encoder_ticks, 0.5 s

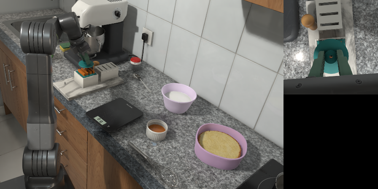R joints -64 22 74 -19 71 60, 401 414 145, 37 6 -93, 15 -99 -1, 24. Torso joints 335. Base. Camera -104 -773 808, 49 68 -55, 84 -53 11
1315,2301,2894,1833,2858,2730,24,335,0,0,2048

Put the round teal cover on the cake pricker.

1315,2310,2938,1826,2808,2748,52,335,0,0,2048
